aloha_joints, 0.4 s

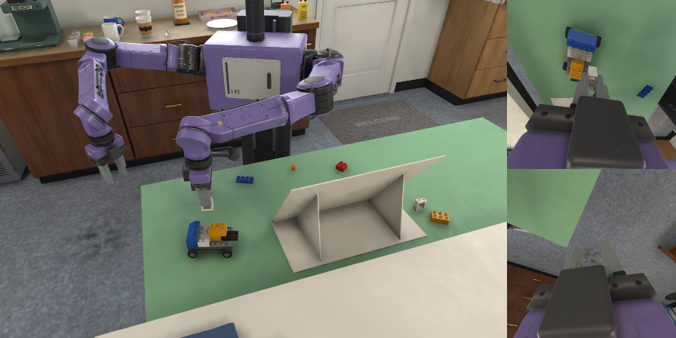R joints 119 62 56 98 -49 -96 -8, 514 -342 153, 0 0 -100, 93 -37 0, 41. L joints 97 2 81 60 -46 -105 16, 565 -34 155, -1 0 -100, -96 -28 1, 15. Torso joints 654. Base. Camera 1196 266 787, -76 -20 -62, -22 97 -3
[1.697, 0.043, 1.412, 1.047, -0.803, -1.824, 0.272, 0.16, 2.083, 1.076, 0.970, 1.718, -0.849, -1.675, -0.135, 0.43, 0.654, 0.000, 0.000, 0.000]

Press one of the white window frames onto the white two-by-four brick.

[1.643, -0.015, 1.399, 0.964, -0.864, -1.773, 0.147, 0.07, 2.083, 1.077, 0.970, 1.717, -0.849, -1.675, -0.136, 0.43, 0.654, 0.000, 0.000, 0.000]
